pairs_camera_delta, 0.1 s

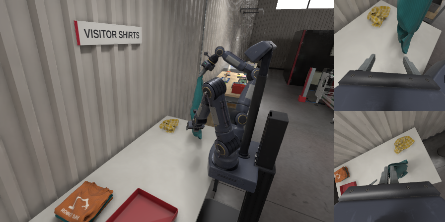R 267 -283 1420, -52 68 52, 66 -6 75, 5. L 196 134 1351, -8 37 93, 100 1 8, 80. Base. Camera 889, 4 -92 -39

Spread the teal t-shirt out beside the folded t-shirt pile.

R: position x=-5 y=-15 z=-10 rotation rx=+1.7 ry=-3.1 rz=-0.1 grip=+2 | L: position x=+0 y=+0 z=+0 | base forward=+0 left=+0 turn_left=+0.0
